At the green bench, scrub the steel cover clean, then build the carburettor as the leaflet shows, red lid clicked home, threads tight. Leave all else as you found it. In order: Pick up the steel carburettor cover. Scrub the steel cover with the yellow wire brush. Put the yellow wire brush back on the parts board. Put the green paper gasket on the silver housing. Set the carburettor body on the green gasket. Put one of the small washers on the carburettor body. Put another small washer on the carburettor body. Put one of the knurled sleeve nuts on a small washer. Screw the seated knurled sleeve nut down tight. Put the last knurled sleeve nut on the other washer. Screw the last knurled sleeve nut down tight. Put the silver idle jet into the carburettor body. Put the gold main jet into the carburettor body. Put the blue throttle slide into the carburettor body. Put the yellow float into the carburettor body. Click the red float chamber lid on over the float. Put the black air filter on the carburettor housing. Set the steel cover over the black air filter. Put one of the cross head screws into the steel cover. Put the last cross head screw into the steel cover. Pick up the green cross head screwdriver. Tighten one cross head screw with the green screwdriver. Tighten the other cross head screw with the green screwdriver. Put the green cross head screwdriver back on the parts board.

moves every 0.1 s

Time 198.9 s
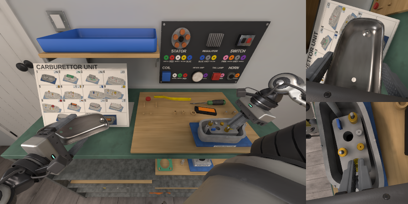C540 R583594325466594500500500600007e619544254 L436578312518520596511597477089e379530218 E467540

hold
hold
R500500500500500500509
hold
hold
hold
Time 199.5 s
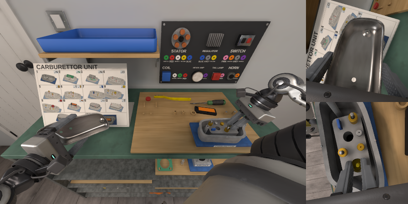C540 R583594325466594500500500600016e619544254 L436578312518520596511597477089e379530218 E467540

R500494500
R500485500
R497477502
R492474506e501500511
R481478516501500501500
